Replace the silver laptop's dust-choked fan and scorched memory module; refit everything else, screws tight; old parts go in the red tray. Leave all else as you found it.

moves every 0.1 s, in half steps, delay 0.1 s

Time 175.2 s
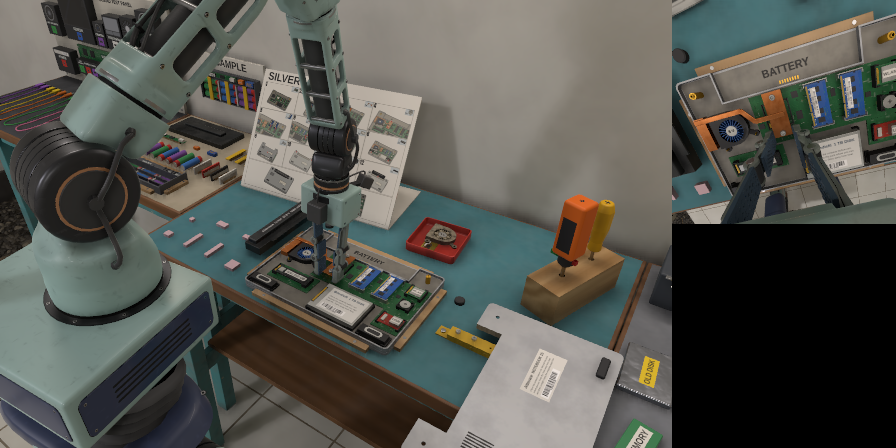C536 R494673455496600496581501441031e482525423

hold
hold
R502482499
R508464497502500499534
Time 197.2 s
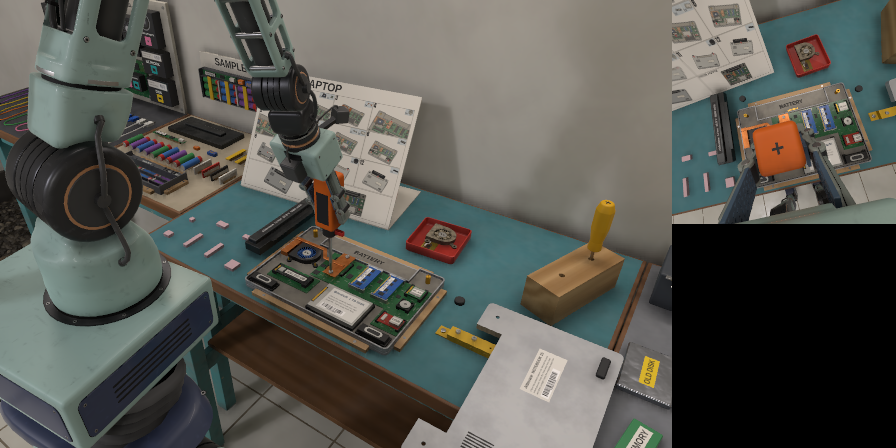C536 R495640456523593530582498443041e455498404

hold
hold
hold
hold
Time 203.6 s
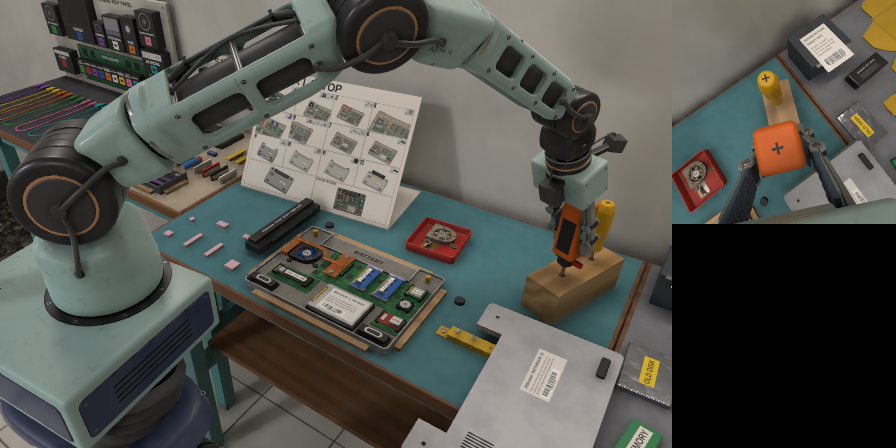C536 R600643438532592520556498417041e509539387

hold
R497500500498500501533
hold
hold
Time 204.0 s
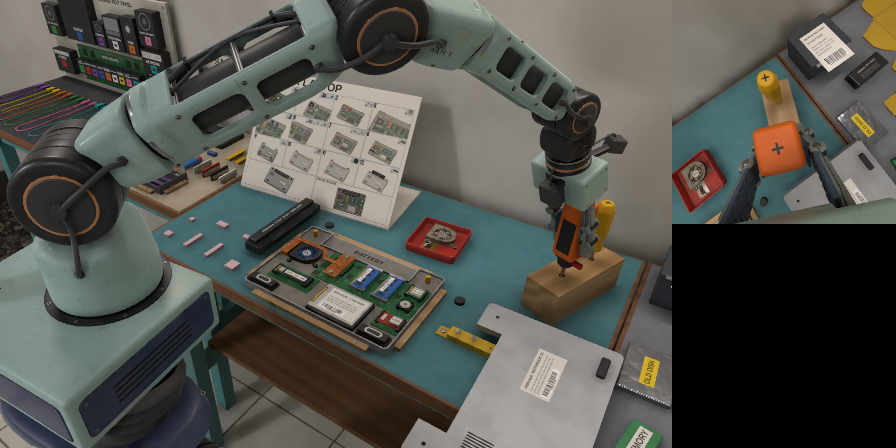C536 R600643438532593520556498417044e509539387

R500498500
hold
hold
hold
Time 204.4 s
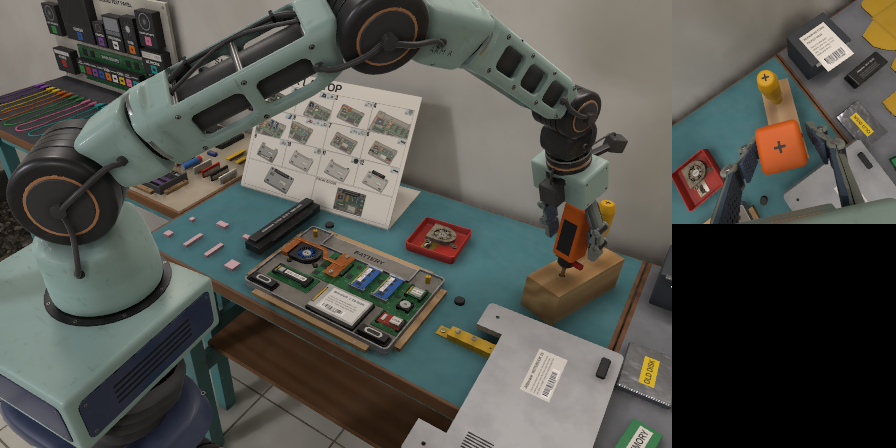C536 R600643438532593520556498417074e509539388

hold
R485498489
R465496476
R446492463
R437492457
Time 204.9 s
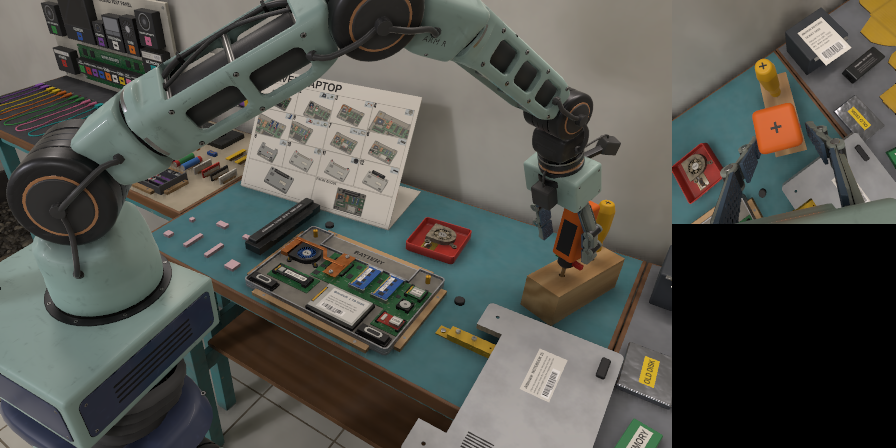C536 R596643436532593519556498417074e507536386

R448498466500496500500
R466506477498490501500
R480508490496480501500e502500472
R487508492492470499500
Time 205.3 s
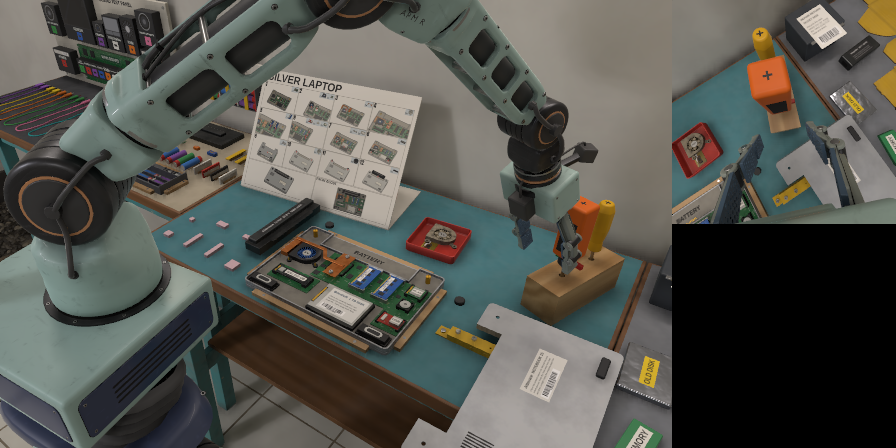C536 R585643428531593520560497420074e502526380

R490508493492466499500
R488508494492464499500
R489508495492466499500
R489510495492464499500
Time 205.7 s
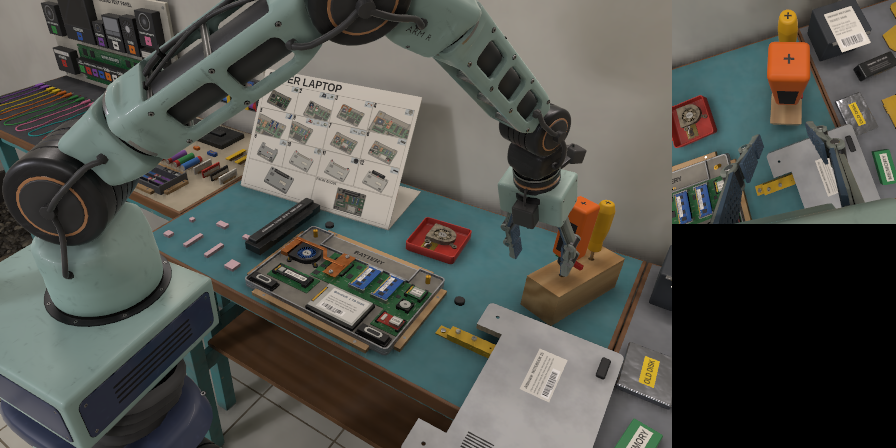C536 R583644427527594522578491439074e503528374

R489512495492464499500
R490510493492466499500
R488510494492466499500
R491512494492466499500
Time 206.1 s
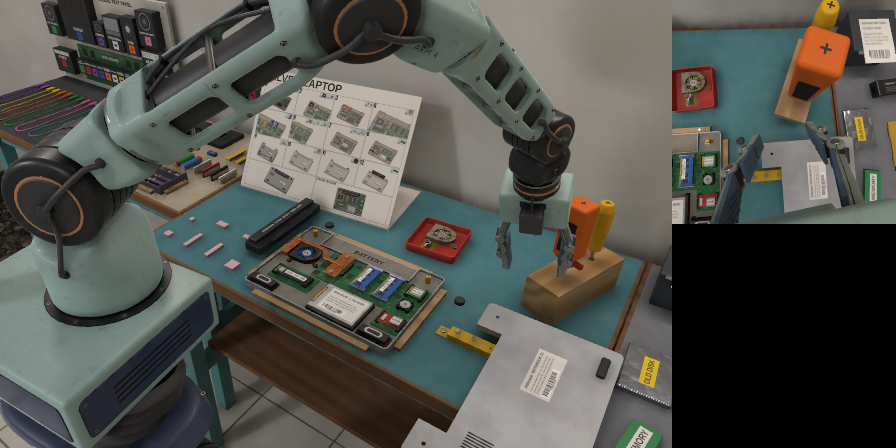C536 R580647425522595522592487463074e505531370

R489514495492466499500
R489512495493464497500
R489512495493464497500
R491512494492466499500
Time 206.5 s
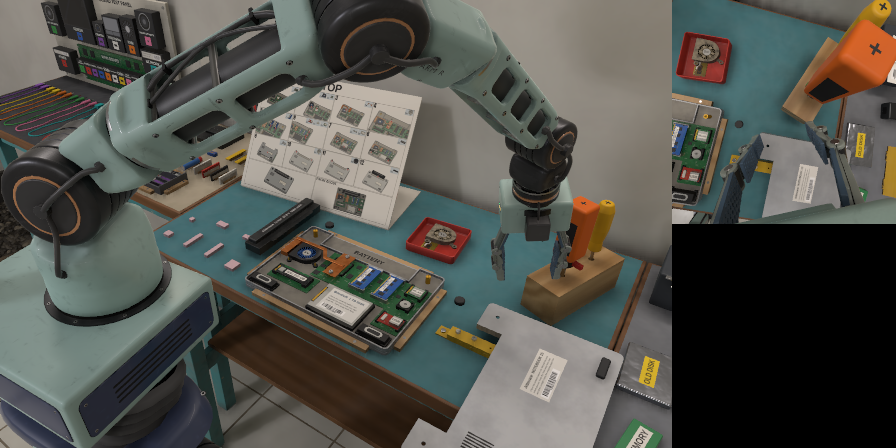C536 R578650424518596522598484489074e507534367

R489512495492466499500
R488514494492466499500
R488512494492466499500
R489512495492464499500
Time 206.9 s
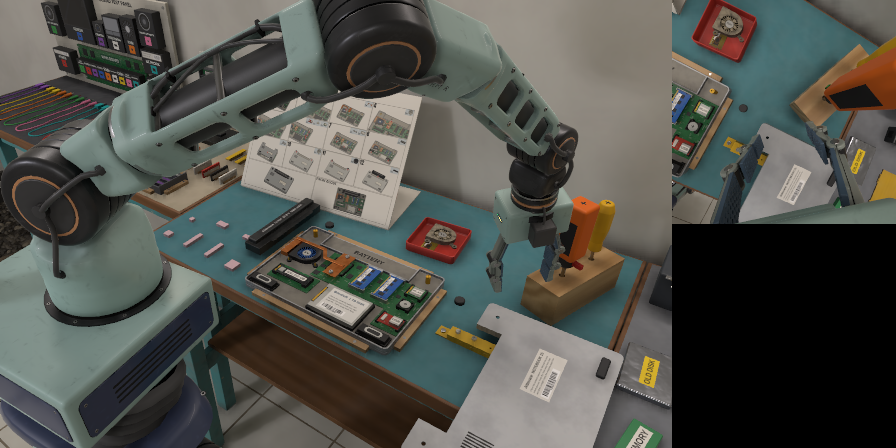C536 R575652423513597519597484516074e508537365

R489512495492466499500
R489512495492466496500
R491512494490464497500
R491512494492466499500
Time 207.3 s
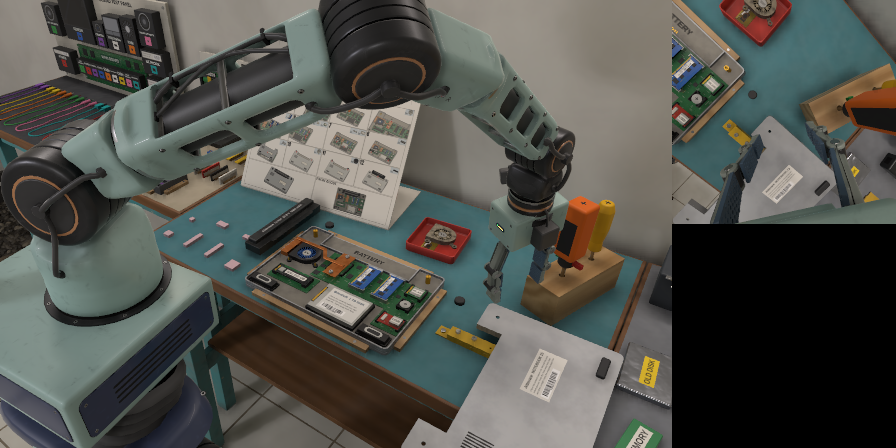C536 R574655422511598517591484539074e509539364

R492514496492466499500e507516493
R491514494492464499500
R492512496492466499500
R492512496493468497500
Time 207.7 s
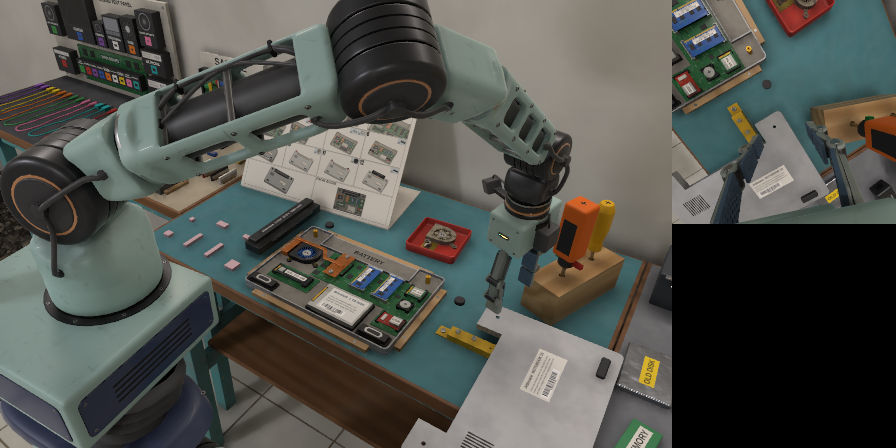C536 R572658420507599512574487565074e511542363

R493510497493470497500
R495510496494474499500
R494516499497484500500
R493522497497492500500
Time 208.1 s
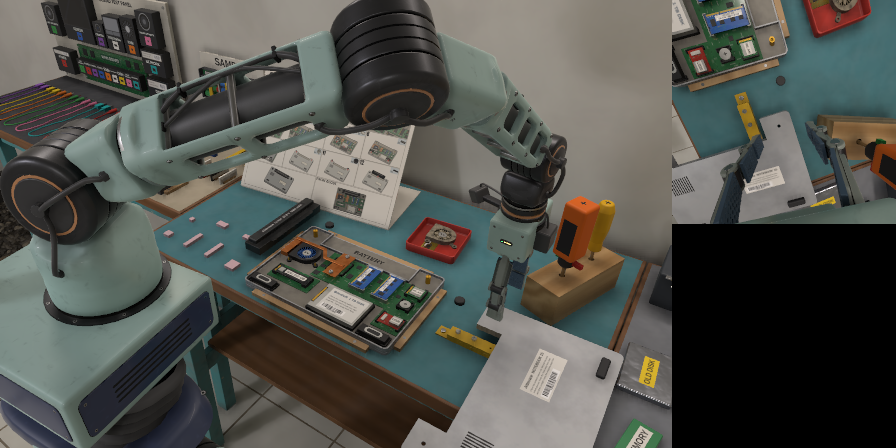C536 R570660420506599509559489580074e512544363

R494526495
R495526496
R497518500
hold
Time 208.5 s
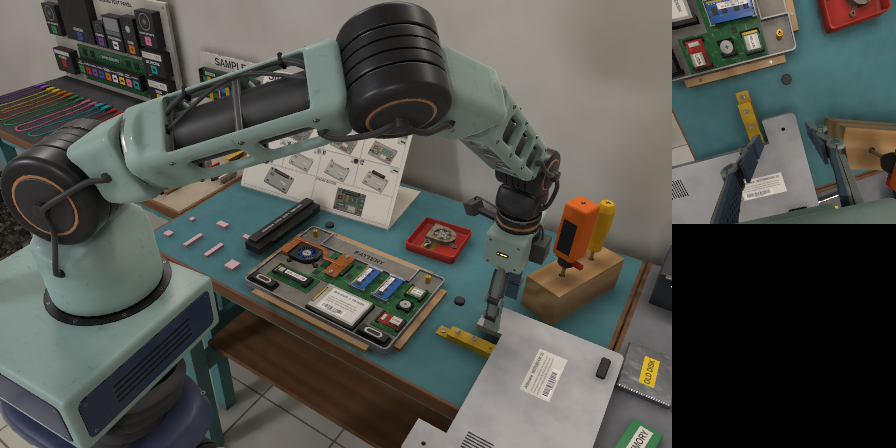C536 R569665419506600508557490582074e513547364

hold
hold
hold
R500512497
R499524496500498500500
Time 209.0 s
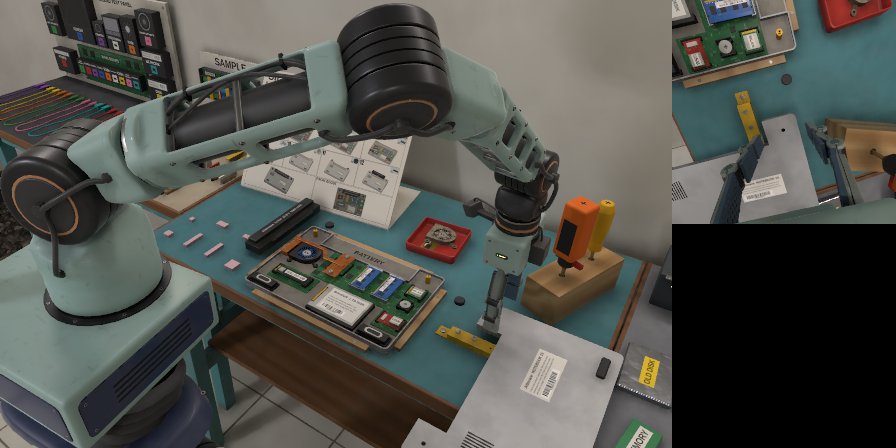C536 R569666419506600508557490581074e513547364

R500526497
R501520502
R501510502
R500504500
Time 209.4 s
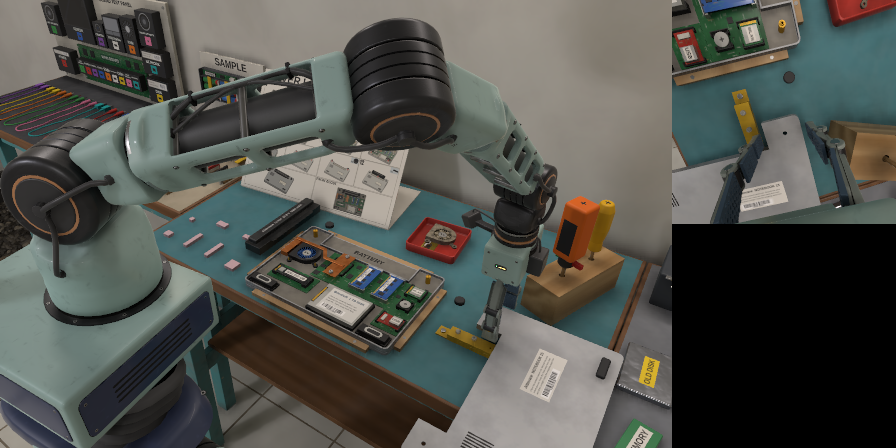C536 R569671419506600508556490582074e514550364

hold
R500500500500500500460
R500500500500500500460
R500500500500500500460
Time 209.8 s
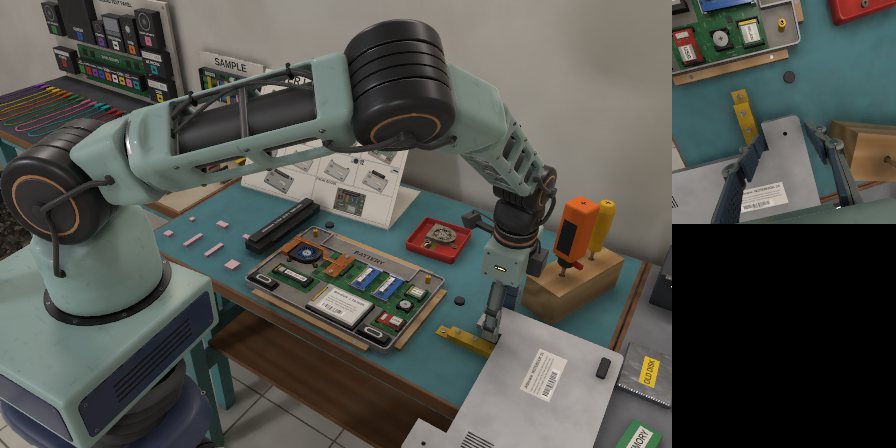C536 R569671419506600508556490582068e514550365

R500500500500500500460
R500500500500500500490
R500500500500500500490
R500500500500500500490
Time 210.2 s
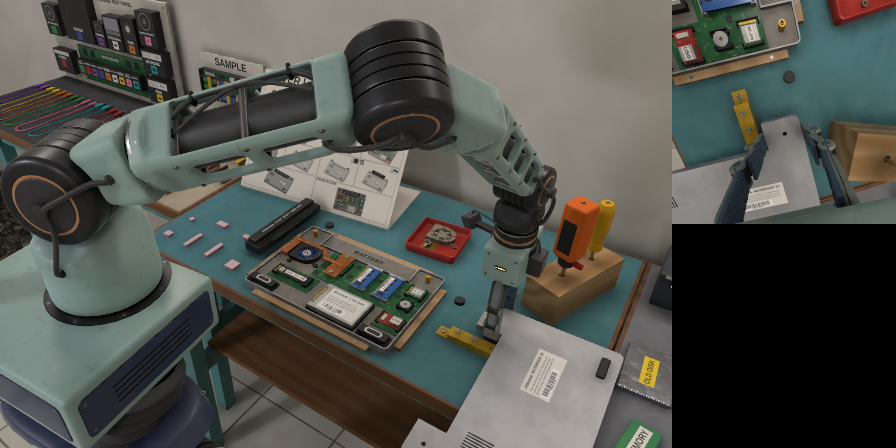C536 R569671419506600508556490582058e514550365

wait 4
R500486500
R501474502
R502464503500502500500
R500464510498506501500
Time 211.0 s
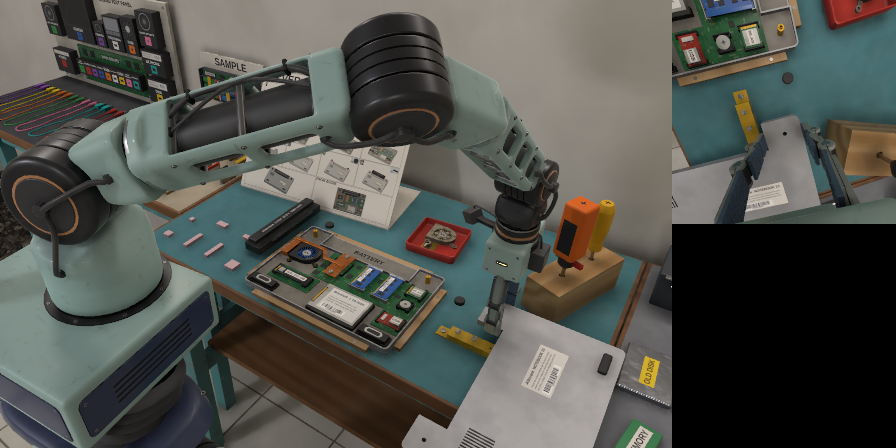C536 R569668419506599509557489582058e513549364

R496472522497516502500
R496480532497526502500
R497484540498532501500e499490536
R496486542498534501500
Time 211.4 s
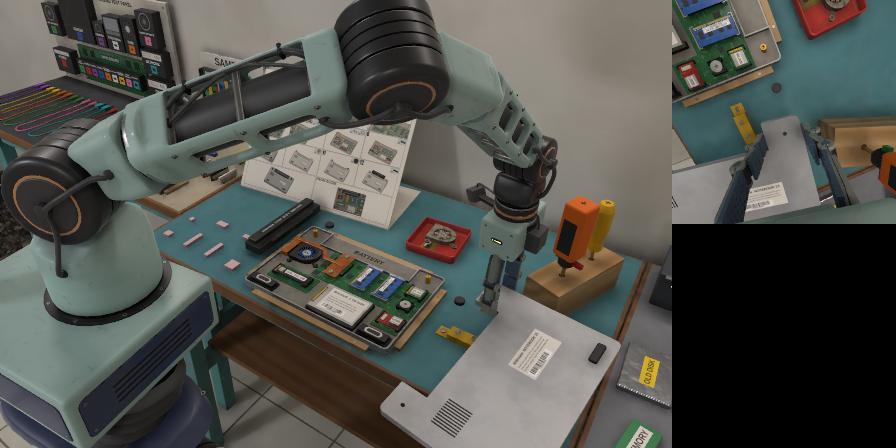C536 R569662424506600508569491572058e512545368

R493490542498534501500
R491492541497534502500
R491494536497534502500
R492496533497534502500
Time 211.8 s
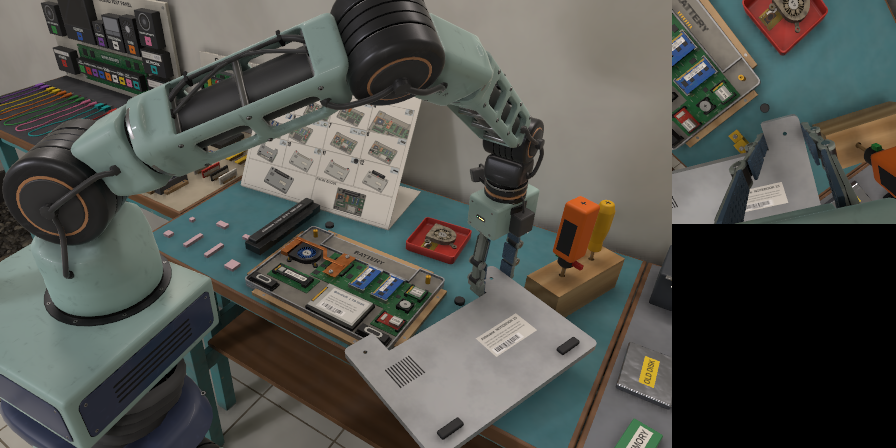C536 R567660434506600506586492551058e512543376

R490500530497534502500
R486500528497534502500
R483498527498534504500
R482498523498534504500
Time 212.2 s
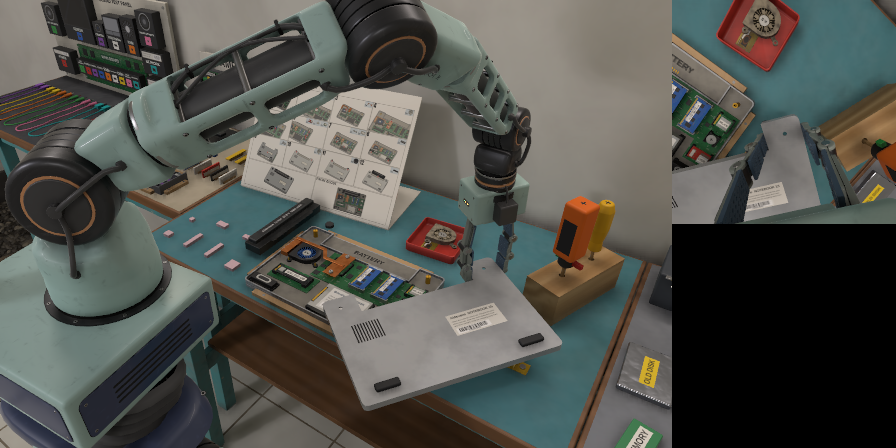C536 R565660440506600504595493529058e511542384

R481500521498534504500
R479500518498534504500e494496519
R475500516498534504500
R471502514498534504500
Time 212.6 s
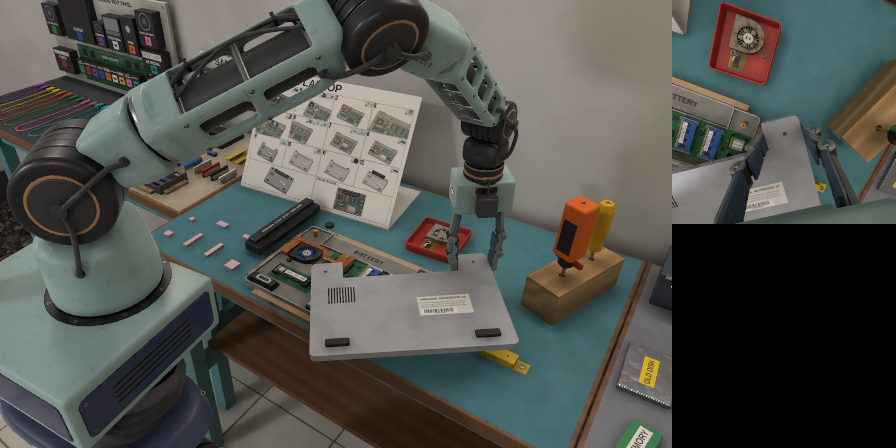C536 R560660445505600502600495499058e509541390

R468502513496534505500
R465502513497534507500
R461506511499534506500
R457510509498534504500
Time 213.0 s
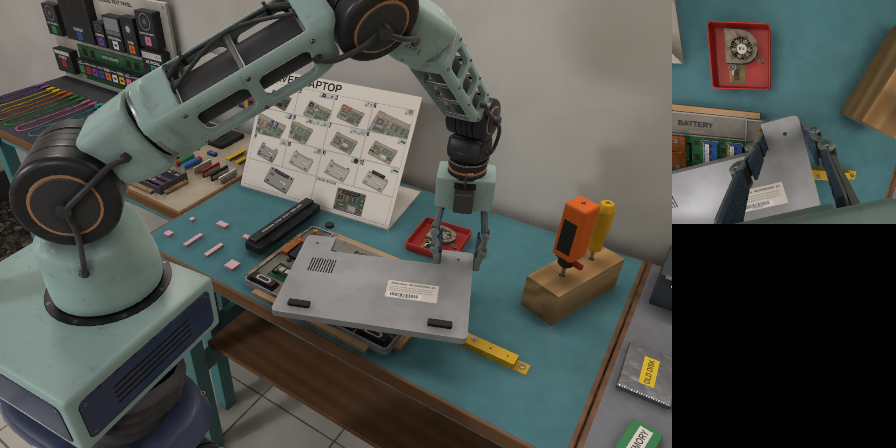C536 R553661448503600500596498473058e507538395

R456510507496534505500
R455512510499534506500
R463512507499528506500
R474512504498520504500
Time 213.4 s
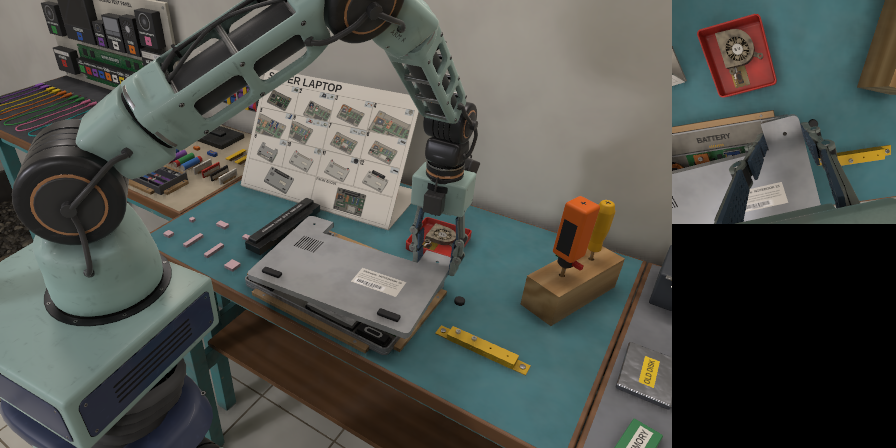C536 R545663450501600500587499451058e504535400

R484516502498510504500
R491518501
R497512500501500502500
hold
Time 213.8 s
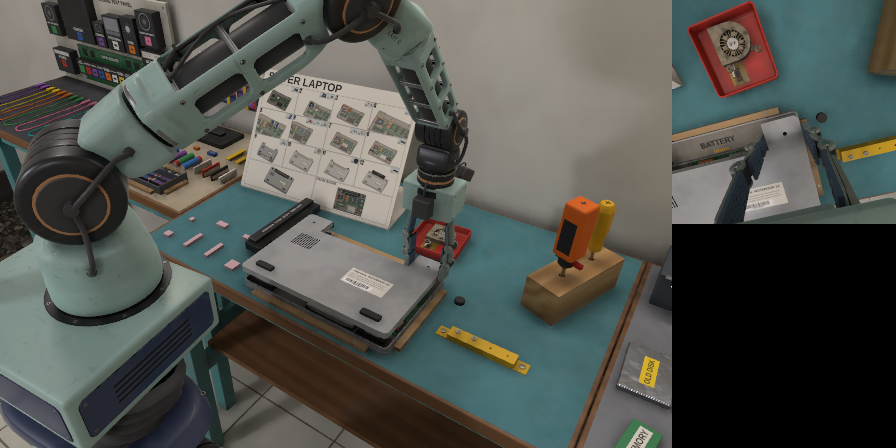C536 R541667450500600499582499443058e503536402

hold
hold
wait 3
R500508500501502502500
R502516499
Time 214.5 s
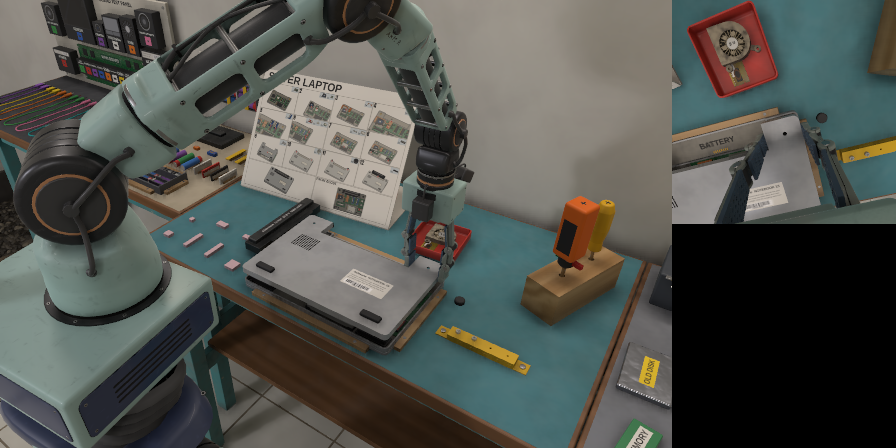C536 R541667450500600499582499443058e503536402

R503518498
R502514499
R500512500
R500510500
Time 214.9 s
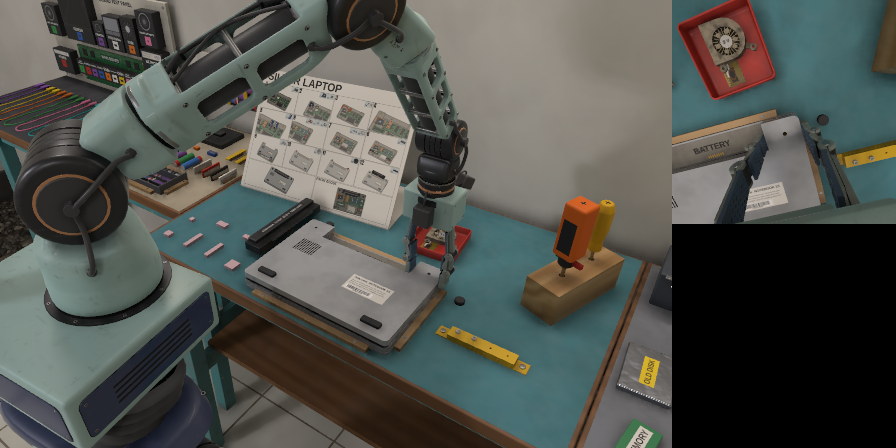C536 R541671450500600500581500442058e504538403

R500506500500498503500
hold
R500504500498502501500
R500504500498506501500
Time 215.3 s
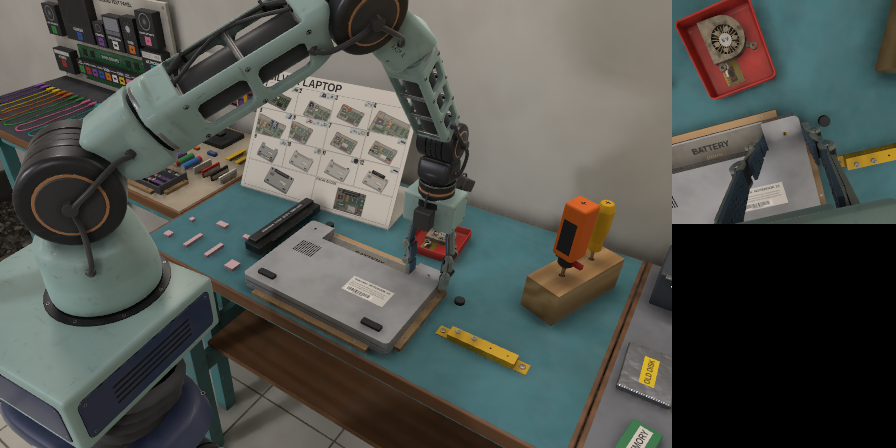C536 R541672450500600500582500443058e505539403

hold
R500504500500506503500
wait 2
R500504500500504500516
R498502501500502500500
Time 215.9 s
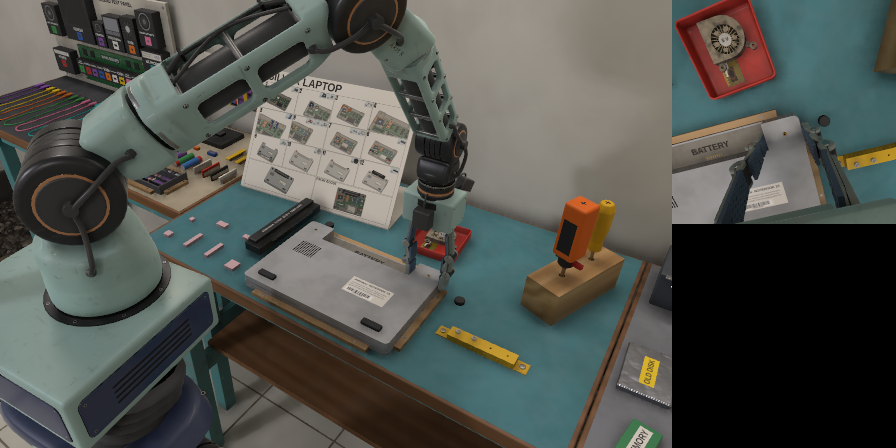C536 R541672450500600500582500442058e504539403

hold
hold
hold
hold
hold
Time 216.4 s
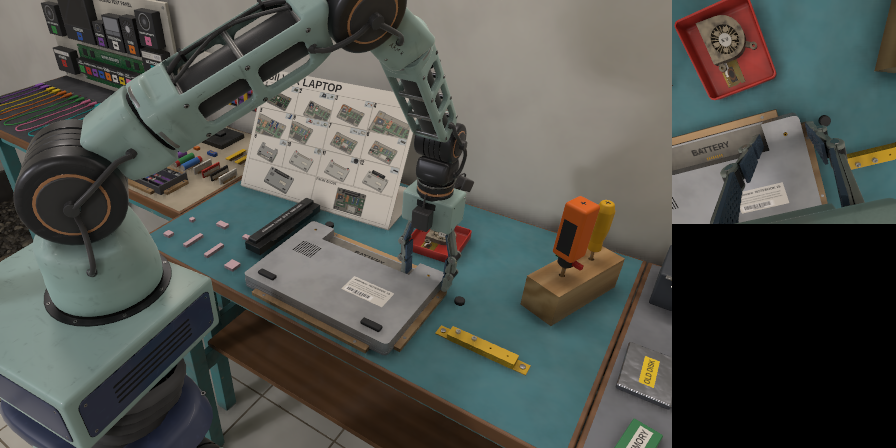C536 R541672450500600500581500442074e504539403

R502480499
R503462493500500500460e496478478
R512462472500500500460e500476466
R524476448500500500460
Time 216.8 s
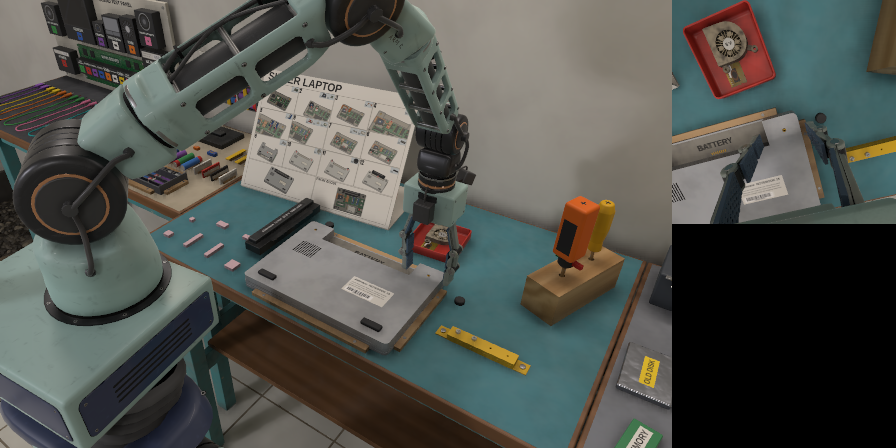C536 R542667449501600500581499442072e504536401

R535488425501500502460
R540496409501500502466
R545500398
R544502404
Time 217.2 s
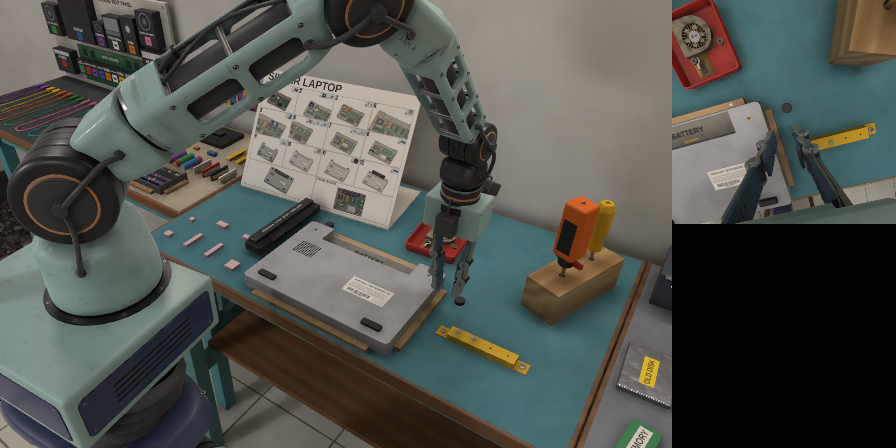C536 R549665431500600500581500442022e505533390

R538506416
R529514432
R519522459
R509524481
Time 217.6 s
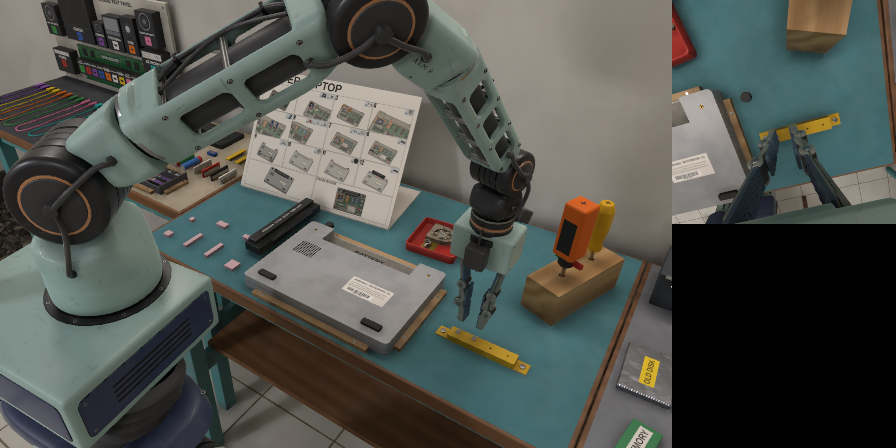C536 R557667414499600501581501442022e508535379

R502516496
hold
hold
hold
hold
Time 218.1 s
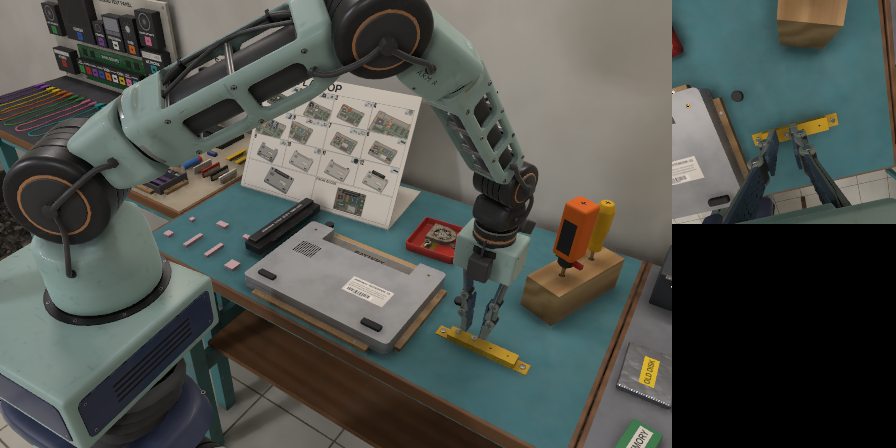C536 R558670413500600500581500442022e509537378

R502508499
R503516498
R503520498
R502516499499498498500
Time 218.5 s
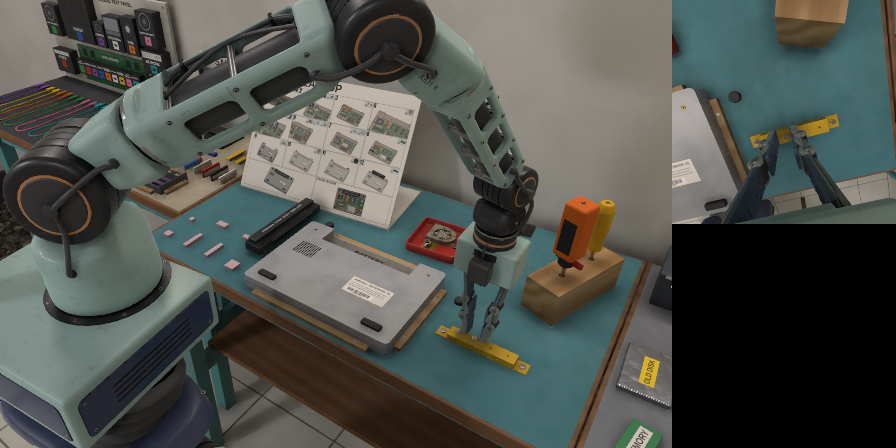C536 R558672413500600500581500442022e509538378

R500510497
R499502498500500500500
hold
R500500500500500500478
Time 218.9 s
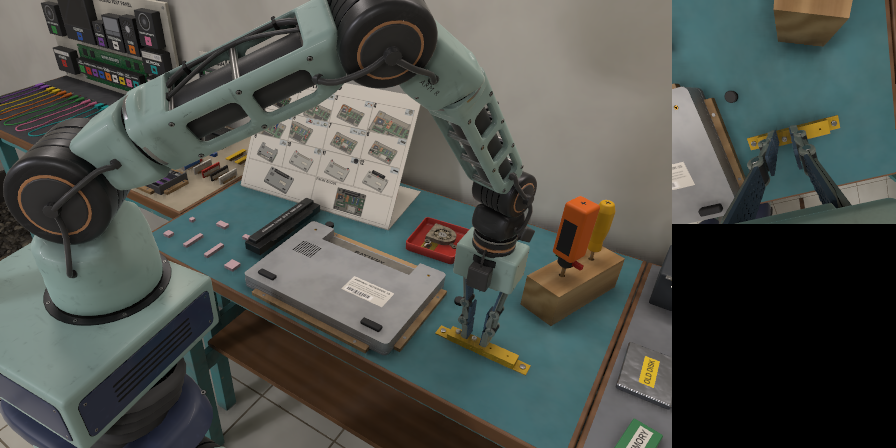C536 R558674413500600500582500442022e510540379

hold
hold
hold
hold
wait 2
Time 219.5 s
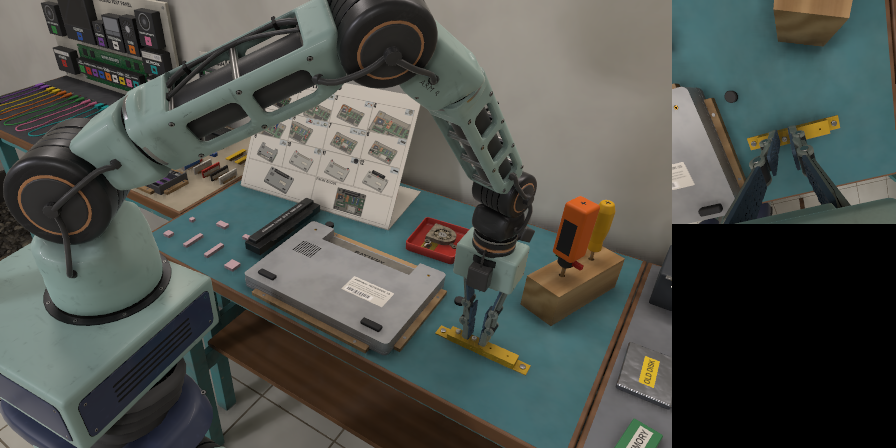C536 R558674413500600500582500442013e510540379

hold
hold
hold
hold
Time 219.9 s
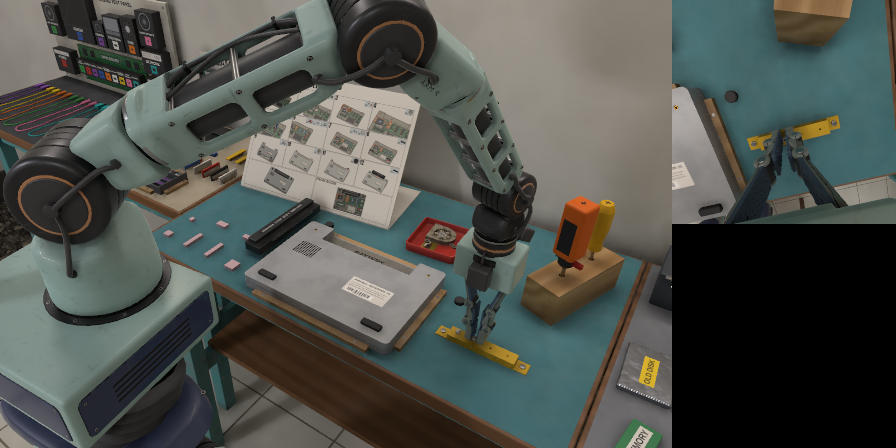C536 R558674413500600500582500442008e510540379

R500496500
R500492500
hold
hold
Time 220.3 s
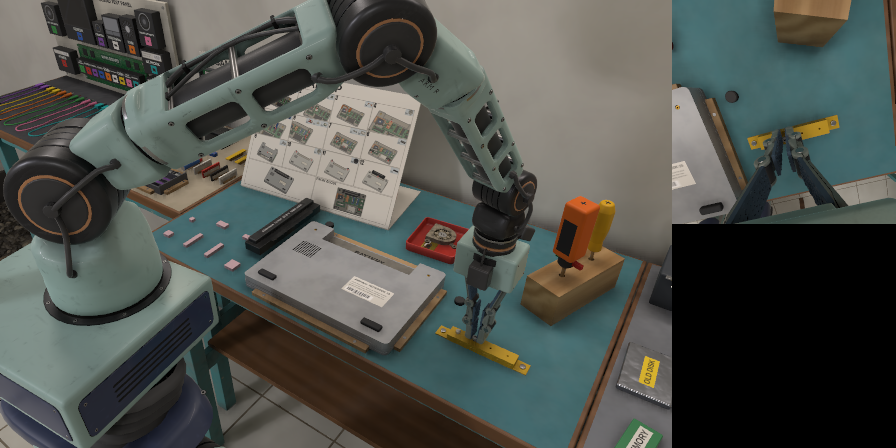C536 R558673413500600500582500442007e510539379

hold
R500482503
R496464505
R486456515
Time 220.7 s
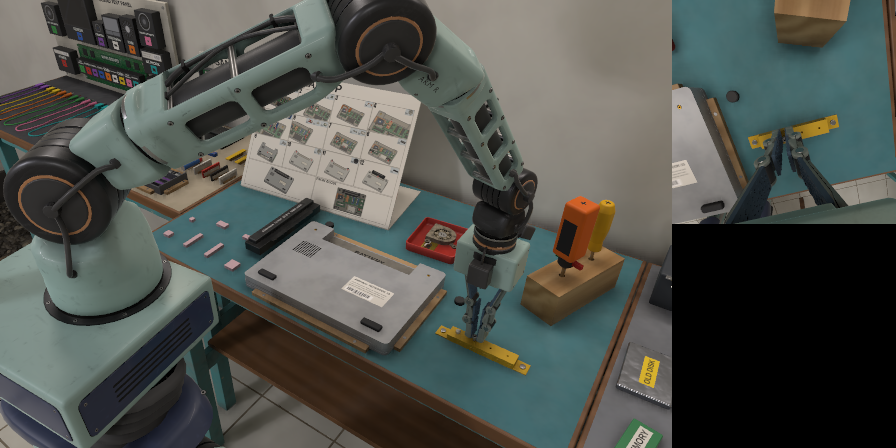C536 R558671413500600500582500442007e509538378

R474462529
R455478550e481474521
R439492569
R434500575
